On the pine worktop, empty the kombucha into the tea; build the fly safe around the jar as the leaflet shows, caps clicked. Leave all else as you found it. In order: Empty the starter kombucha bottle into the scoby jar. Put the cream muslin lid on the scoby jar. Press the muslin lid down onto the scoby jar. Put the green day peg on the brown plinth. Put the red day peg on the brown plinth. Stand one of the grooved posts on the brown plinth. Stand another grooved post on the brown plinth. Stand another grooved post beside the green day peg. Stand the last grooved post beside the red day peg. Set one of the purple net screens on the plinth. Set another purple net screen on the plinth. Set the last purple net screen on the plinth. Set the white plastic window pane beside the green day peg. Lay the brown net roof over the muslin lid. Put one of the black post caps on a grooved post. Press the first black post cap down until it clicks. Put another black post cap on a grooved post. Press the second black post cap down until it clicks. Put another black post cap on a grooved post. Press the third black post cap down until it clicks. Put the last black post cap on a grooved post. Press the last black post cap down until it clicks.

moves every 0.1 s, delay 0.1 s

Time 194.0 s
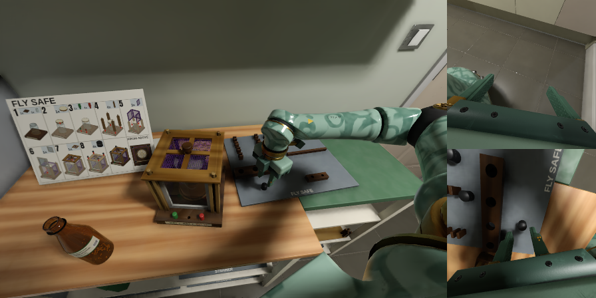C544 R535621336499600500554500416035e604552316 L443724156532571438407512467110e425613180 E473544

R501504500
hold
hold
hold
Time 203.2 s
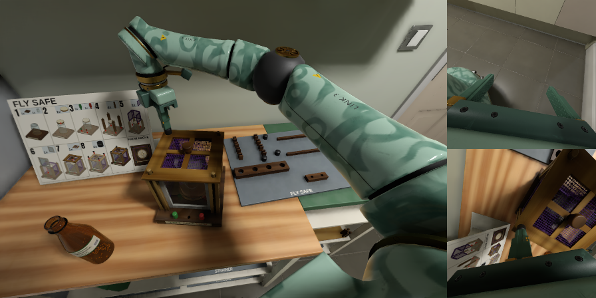C544 R457578356498600500566502425000e525532330 L442725156532571438407512467110e425614181 E473544

hold
hold
R501512501
R501506501
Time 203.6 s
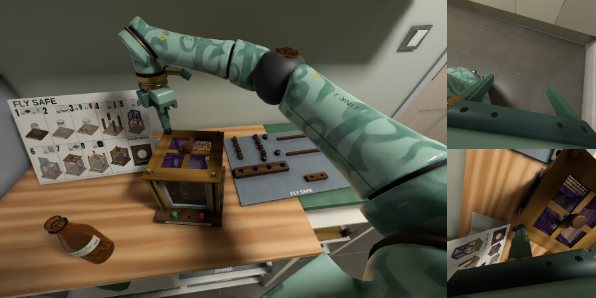C544 R457578355498600500566501425000e525532330 L443725156532571438407512467110e425614181 E473544

R501494500
R501482499
R504473500
R510475501500498500535
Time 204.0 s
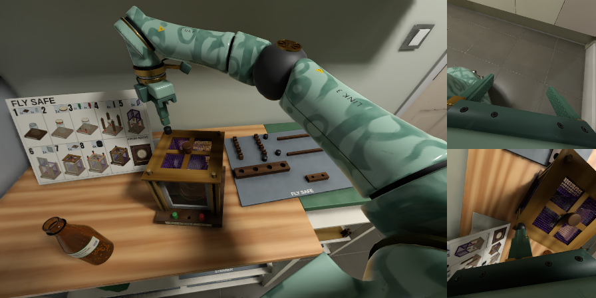C544 R458571355499600499566500425000e525528328 L443725156532571437407512467110e426613180 E473544

R520482504500495500500
R530489507500493500500
R540499509499491500500
R546508509499490500500
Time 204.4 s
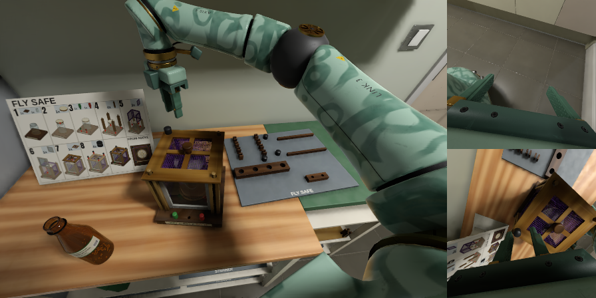C544 R469567357499600499573500432035e536524331 L443725156532571438407512467110e426614180 E473544

R548517509500489499500
R549523510500489499500
R548526509499489499500e546519504
R548527509499489500500e543519502
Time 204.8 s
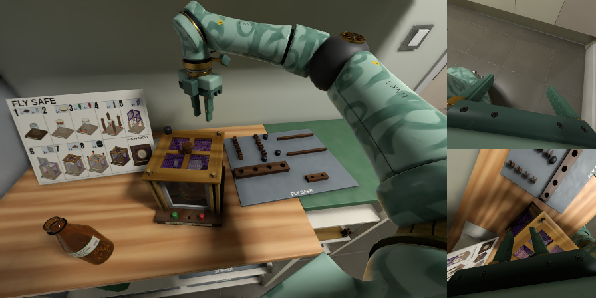C544 R487574361499600500582500443035e552528334 L443725156532571438407512467110e426614180 E473544

R546529508500489500500
R546530508500490499500
R545531507500491499500
R544532507500491499500
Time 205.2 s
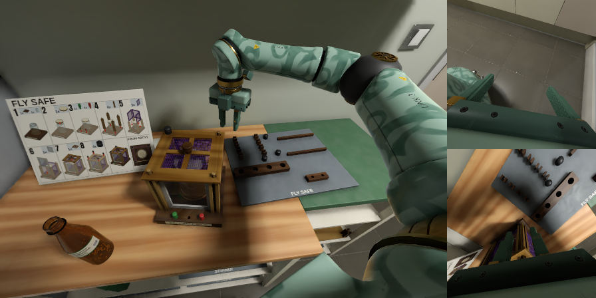C544 R509588365500600500591500458035e574537332 L443724156532571437407512467110e425613180 E473544

R543534506500491500500
R541535506500492500500
R540537505500493500500
R538537504500493499500
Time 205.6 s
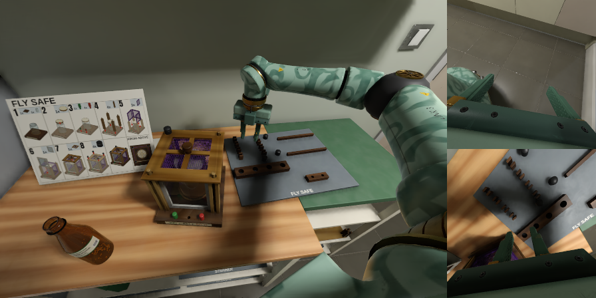C544 R527603368500600500595500469035e587543328 L443724156532571438407512467110e425613180 E473544

R534535503500494499500
R529532503500495500500
R522527503500496500500
R515521502500497500500
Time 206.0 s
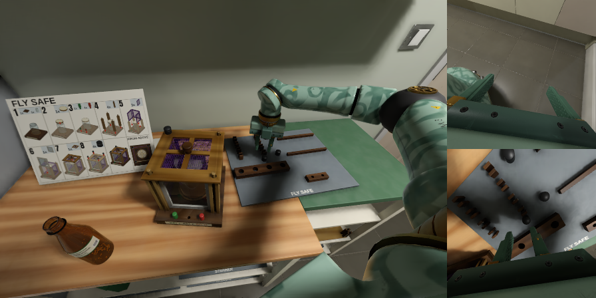C544 R539617369501600500597499477035e594548324 L443724156532571438407512467110e425613180 E473544

R509515501
R505509500
R501504500
hold
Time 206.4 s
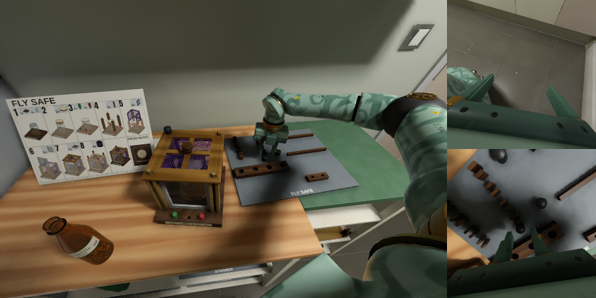C544 R542622369501600499598499478035e594550323 L443724156532571438407512467110e425613180 E473544

hold
hold
hold
R500503499500499500500
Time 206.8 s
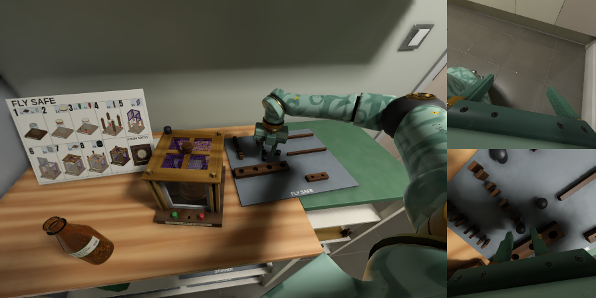C544 R542622369501600500598499478035e594550323 L443724156532571438407512467110e425613180 E473544

R499507499500499501500
R499513500
R500516500501500501500
R500514500
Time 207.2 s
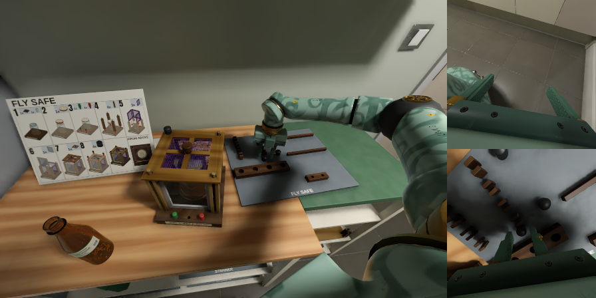C544 R541626369500600500598500479035e594551323 L443724156532571438407512467110e425613180 E473544

R500509499
hold
R500501500
hold
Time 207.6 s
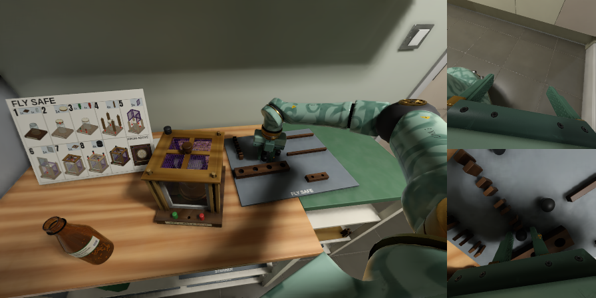C544 R541629369499600500598501479035e594553323 L443724156532571438407512467110e425613180 E473544

R500500500500500500465
hold
hold
hold
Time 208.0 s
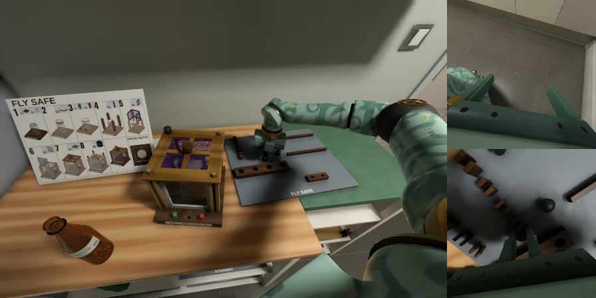C544 R541629369499600500598501479021e594553323 L443724156532571437407512467110e425613180 E473544

hold
hold
R500494499
R500488499
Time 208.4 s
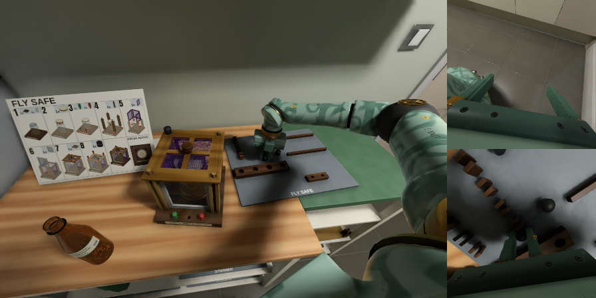C544 R541629369499600500598501479021e594553323 L443724156532571437407512467110e425613180 E473544

R499480500
R498473499
R493464496500499500500
R488457494
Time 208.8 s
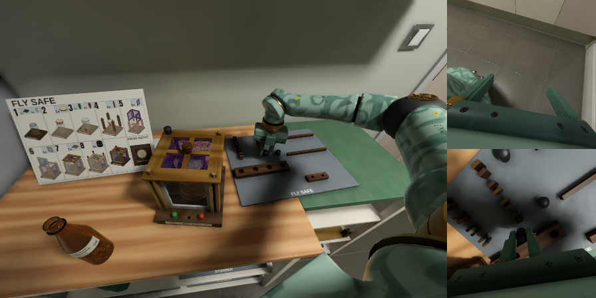C544 R540618368499600501598501479021e595549323 L443724156532571437407512467110e425613180 E473544

R482453491499499500500
R477452489499498500500
R473452487
R472453486500498500500e485478508
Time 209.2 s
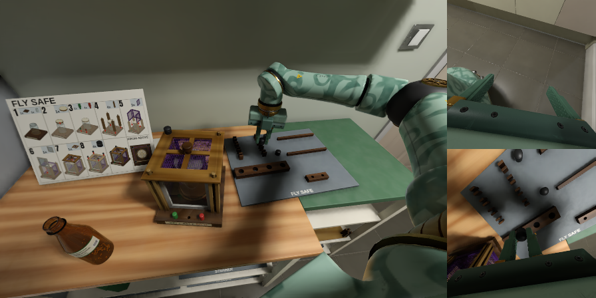C544 R532600365499600501598501481021e594543324 L443724156532571437407512467110e425613180 E473544

R470454485500497500500
R470455485499496500500
R469456485499496500500
R467458485500496500500
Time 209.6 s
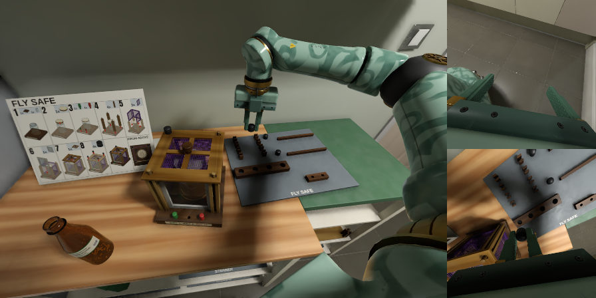C544 R518578358499600500599501487021e584532328 L443724156532571437407512467110e425613180 E473544

R467465485500496500500
R467474486500496500500
R467486488500497500500
R470498491500497500500
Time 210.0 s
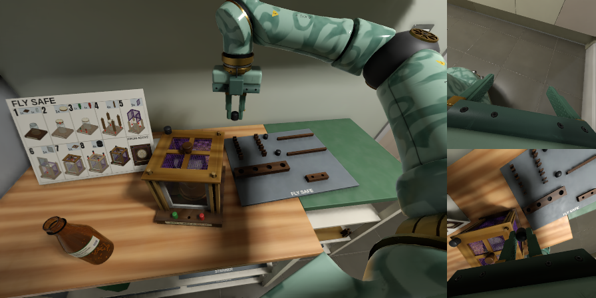C544 R504567352500600500600500492021e573525331 L443724156532571437407512467110e425613180 E473544

R477508494
R486512497500499501500
R493511500
R498508501
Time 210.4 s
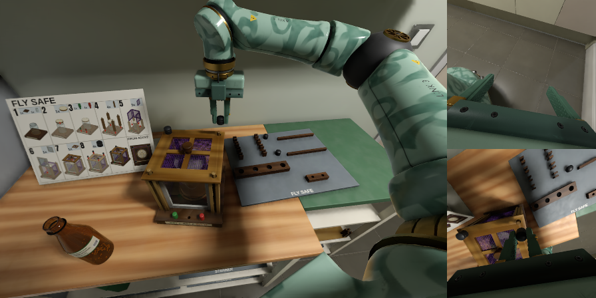C544 R497571351499600500600501494021e567527333 L443724156532571438407512467110e425613180 E473544

R500504500
hold
hold
hold
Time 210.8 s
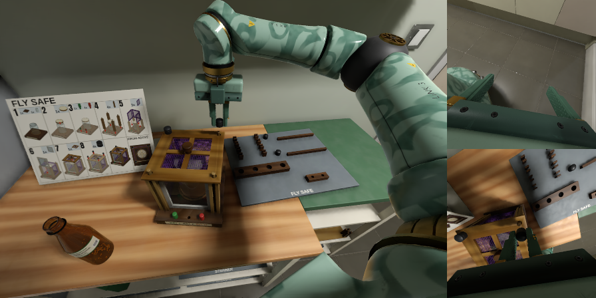C544 R497572351499600500600501494021e567528333 L443724156532571438407512467110e425613180 E473544

hold
hold
hold
R500504502
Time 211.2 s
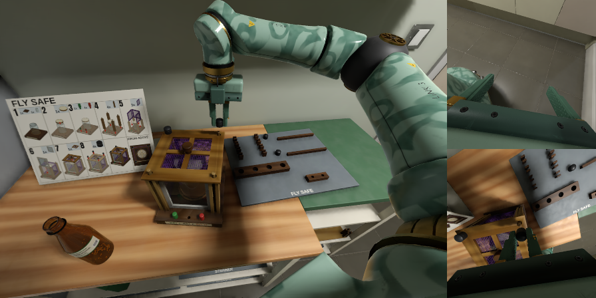C544 R497572351499600500600501494021e567528333 L443724156532571437407512467110e425613180 E473544

R499509503
R498514504
R498515505
R499511503
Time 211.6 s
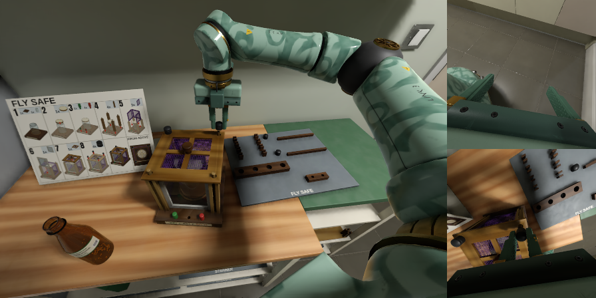C544 R496577353499600500600501494021e566531333 L443724156532571437407512467110e425613180 E473544

R500508501
R500506500
R500505499
R500506499
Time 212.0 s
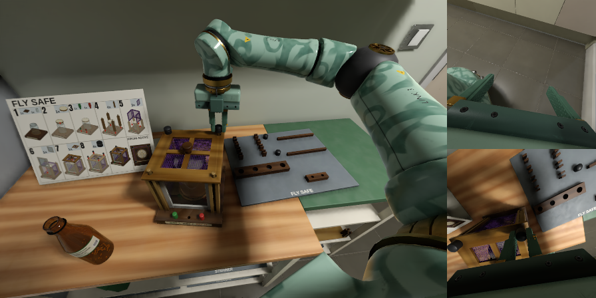C544 R496579353499600501600501494021e566532334 L443725156532571438407512467110e425613180 E473544

hold
hold
R501501500
R501497500
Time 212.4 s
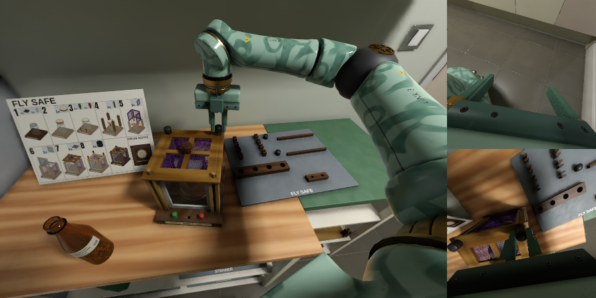C544 R496579353499600500600501494021e566532334 L443725156532571438407512467110e425613180 E473544

R500496500
hold
R500498499
hold
